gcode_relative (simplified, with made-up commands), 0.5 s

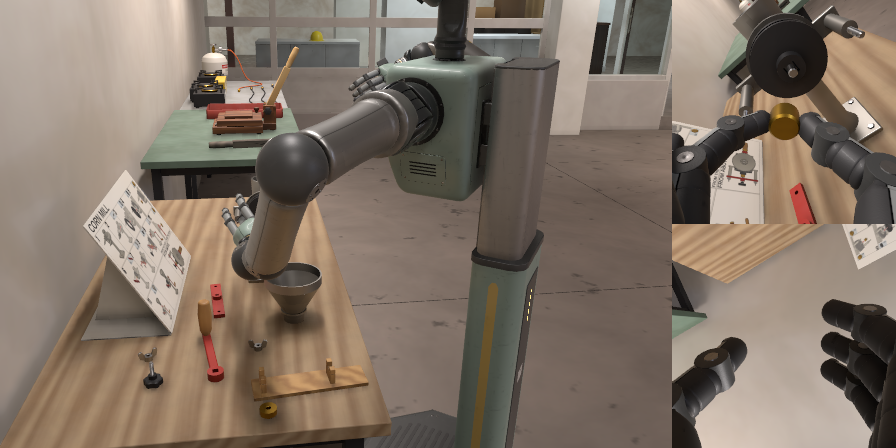R 461 -403 418, 68 53 -51, -38 84 38, 50, tips 0 -35 145, 23 33 146, 0 33 147, -23 33 147. L 396 227 209, 53 -84 -10, -65 -33 -68, 15, tips 0 18 144, 23 -78 145, 0 -15 146, -23 -79 145. Base. Camera -348 1242 696, 44 -82 -36, -88 -48 1

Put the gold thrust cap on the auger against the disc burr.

T1 G91 G1 X0.8 Y0.0 Z-0.3 A0.0 B0.0 C0.0 S50.1
T2 G91 G1 X16.4 Y-44.3 Z-5.5 A-5.2 B0.0 C2.4 S0.4
